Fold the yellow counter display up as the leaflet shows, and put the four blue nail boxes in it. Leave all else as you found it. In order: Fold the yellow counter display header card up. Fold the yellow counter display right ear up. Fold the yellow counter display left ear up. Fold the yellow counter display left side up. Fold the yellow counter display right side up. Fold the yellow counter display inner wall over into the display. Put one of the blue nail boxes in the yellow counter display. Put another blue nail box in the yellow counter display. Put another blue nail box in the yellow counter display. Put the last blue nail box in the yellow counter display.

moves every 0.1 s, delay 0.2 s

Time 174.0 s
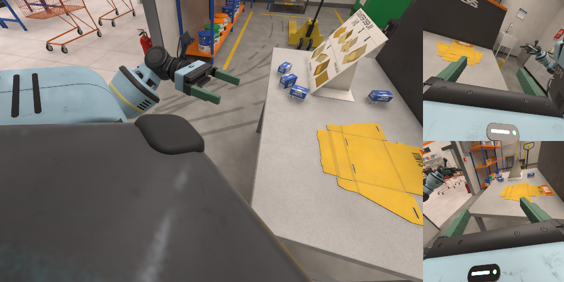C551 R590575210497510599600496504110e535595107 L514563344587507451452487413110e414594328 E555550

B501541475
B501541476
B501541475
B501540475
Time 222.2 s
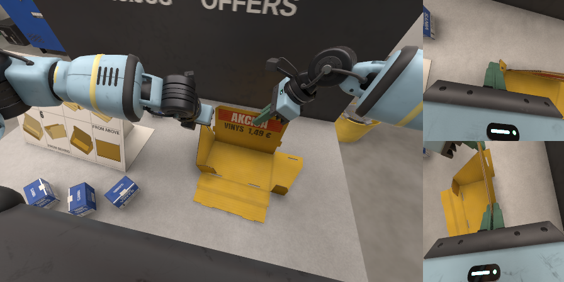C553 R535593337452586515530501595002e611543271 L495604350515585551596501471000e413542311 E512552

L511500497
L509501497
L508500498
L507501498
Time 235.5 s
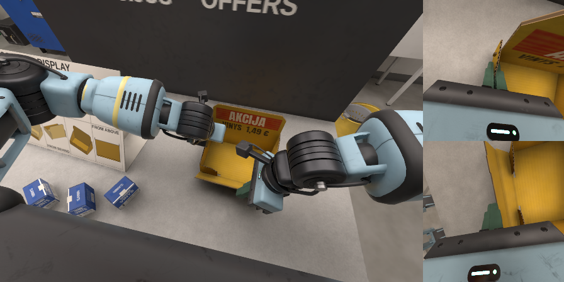C553 R521608291462592511529501596000e614538268 L501613343515584553596500472002e419547313 E512552

R505504516
R505504514
R504502511501501500514
R504503511501501500513
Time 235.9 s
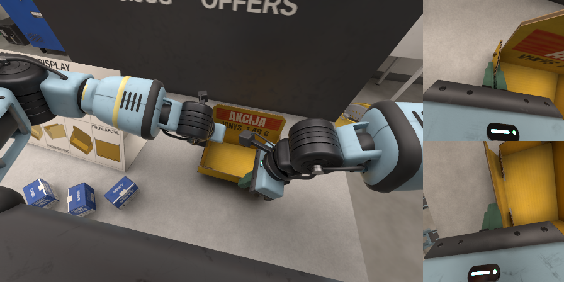C553 R523609297462592511529500596000e615538268 L502613343515584552596500472002e419546313 E512552

R504506512500500499523
R504510512
R504514510499501499525e497504503
R503515509e497504503
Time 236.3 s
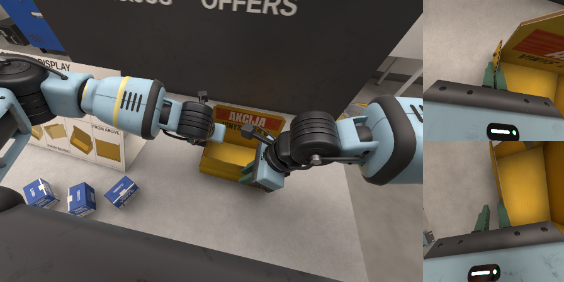C553 R524609301462592512529499596028e614539268 L502613343515584552596500472002e419547313 E512552

R503513509500500500513
R502510506
R502508504
R501506502
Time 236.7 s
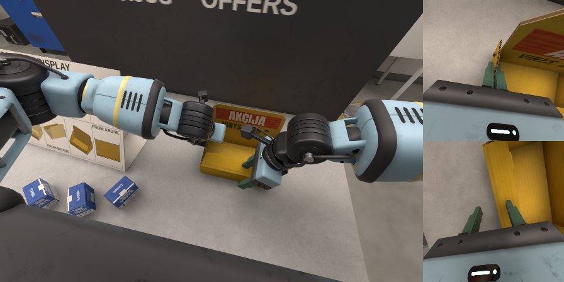C553 R525613304462592512530500596053e614541269 L501613343515584553596500473003e419546313 E512552

hold
hold
hold
R502504507496499501500
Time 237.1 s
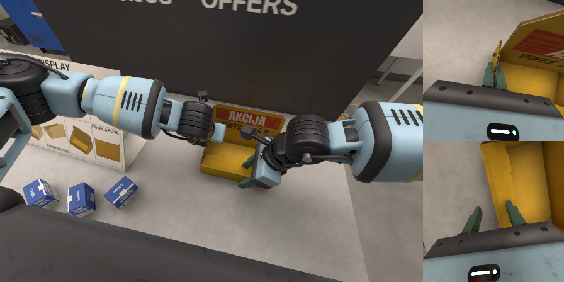C553 R525614304462592512530500596053e614541269 L501613343515584553596500473003e420546313 E512552

R503506512492497502490
R502508511491497502500
R501508505491499502494
R500509501491500502500
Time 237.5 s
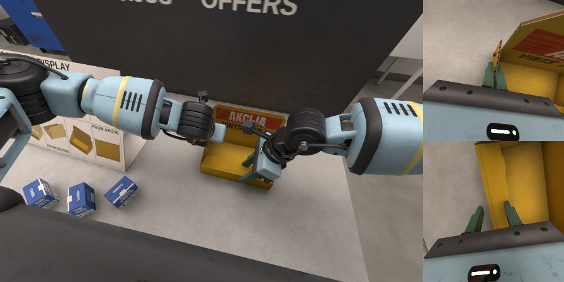C553 R526616307460592503527509596043e612543270 L501613343515584552596500472003e419546313 E512552

R499511498491500502500
R499512496494500502500
R499511496497500501496
R499511496
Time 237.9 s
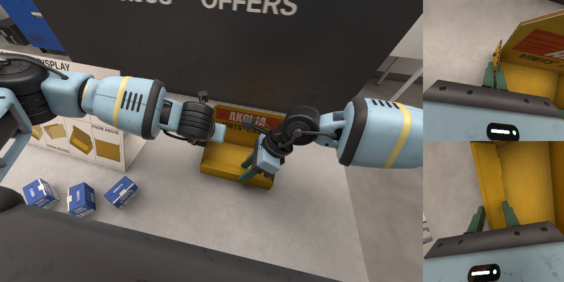C553 R526618308457590493526520594039e611547270 L502613343515584552596500472002e420546313 E512552

R499512497
R499510496
R499507494500500500490
R498505493
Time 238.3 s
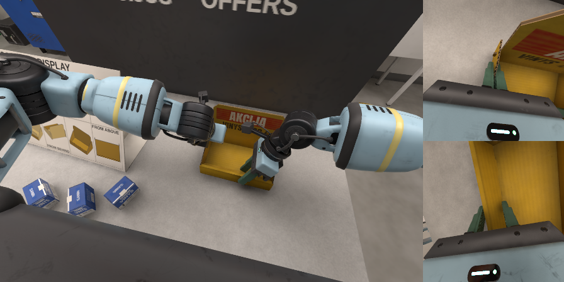C553 R526621307457590493526520594036e611549271 L502613343515584552596500472002e419546313 E512552

R499505494499499499490
R499505494498499500490
R499505495498499500490
R499505495498499500490
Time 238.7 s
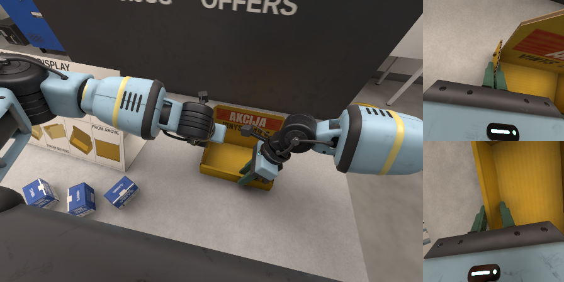C553 R525621305457590494527519595027e611549270 L502613342515584552596500472002e419546313 E512552

R499505496497499500490
R499505496497500500490
R499505496497500500490
R500505496496499500490
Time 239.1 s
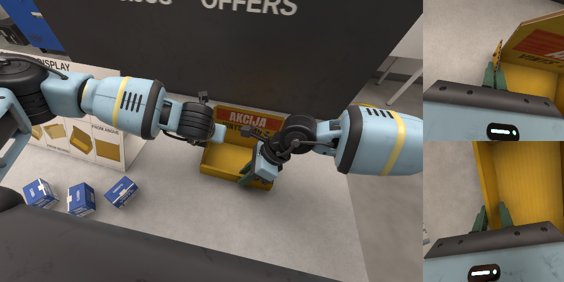C553 R525621305457590495527517595024e611548270 L502613343515584552596500472002e419546313 E512552

hold
hold
R500506498502500499500e499497501
R500506498508500497500
